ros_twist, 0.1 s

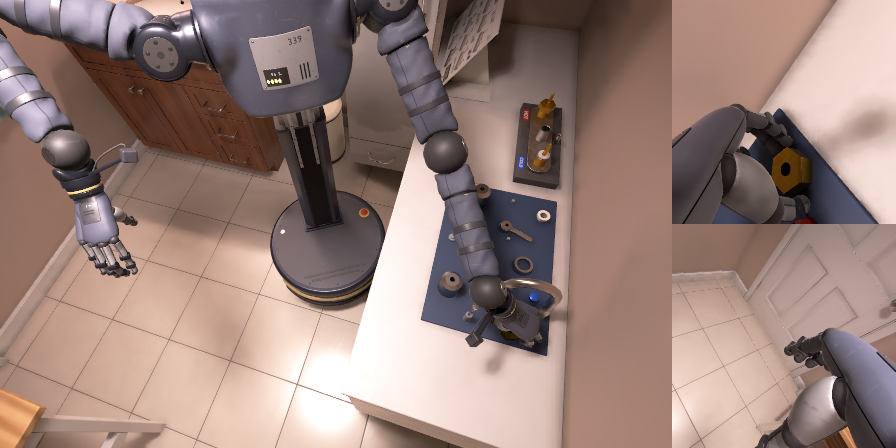R 352 -409 322, 0 0 -100, 100 0 0, 96, tips 15 -12 123, 21 106 124, 4 106 125, -13 107 122, -28 104 102. L 656 390 28, -13 12 -98, -69 -72 1, 54, tips 15 -12 125, 24 -81 126, 6 -81 125, -10 -40 66, -21 -39 60. Base. Camera 800 0 1011, -49 3 -87, 21 97 -8

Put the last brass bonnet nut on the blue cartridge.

right_twist: {linear: {x: 0.000, y: 0.000, z: 0.000}, angular: {x: 0.00, y: 0.00, z: 0.00}}
right_gripper: {position: 0.096}
right_thumb: {thumb_x: 0.000, thumb_y: 0.000, thumb_z: 0.000}
right_index: {index_x: 0.000, index_y: 0.000, index_z: 0.000}
right_middle: {middle_x: 0.000, middle_y: 0.000, middle_z: 0.000}
right_ring: {ring_x: 0.000, ring_y: 0.000, ring_z: 0.000}
right_little: {little_x: 0.000, little_y: 0.000, little_z: 0.000}
left_twist: {linear: {x: 0.000, y: 0.000, z: 0.000}, angular: {x: 0.00, y: 0.00, z: 0.00}}
left_gripper: {position: 0.054}
left_thumb: {thumb_x: 0.000, thumb_y: 0.000, thumb_z: 0.000}
left_index: {index_x: 0.000, index_y: 0.000, index_z: 0.000}
left_middle: {middle_x: 0.000, middle_y: 0.000, middle_z: 0.000}
left_ring: {ring_x: 0.000, ring_y: 0.000, ring_z: 0.000}
left_little: {little_x: 0.000, little_y: 0.000, little_z: 0.000}
cmd_vel: {linear: {x: 0.000, y: 0.000}, angular: {z: 0.00}}
